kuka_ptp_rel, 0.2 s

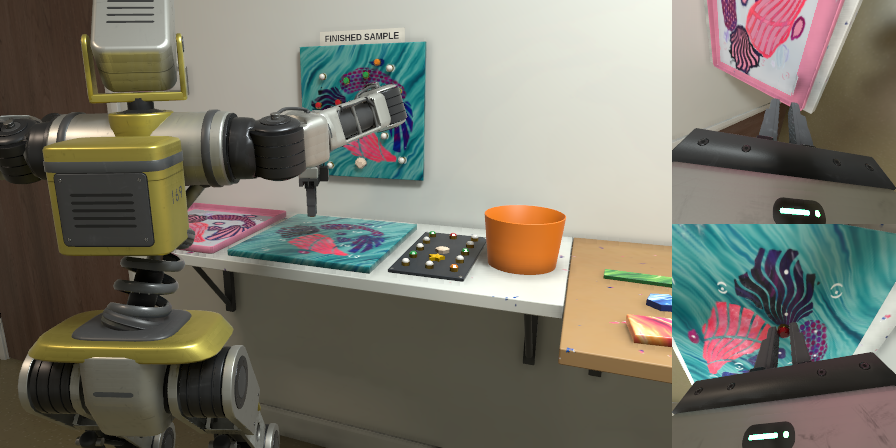R joints 102 39 -111 85 -79 78 -47, 508 -216 71, 0 0 -100, 100 1 0, 16. L joints 117 80 -117 126 -104 56 -59, 444 282 131, 54 -20 -82, -77 28 -57, 14. Torso joints 339. Base. Camera -869 -394 416, 96 8 -27, 8 -100 -2

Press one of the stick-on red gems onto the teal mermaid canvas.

R: PTP_REL {A1 -0.79, A2 -6.90, A3 0.41, A4 -4.44, A5 1.36, A6 -0.25, A7 2.28}
R: GRIP(0.0)
L: PTP_REL {A1 0.00, A2 -0.02, A3 0.00, A4 0.02, A5 -0.03, A6 0.01, A7 0.05}
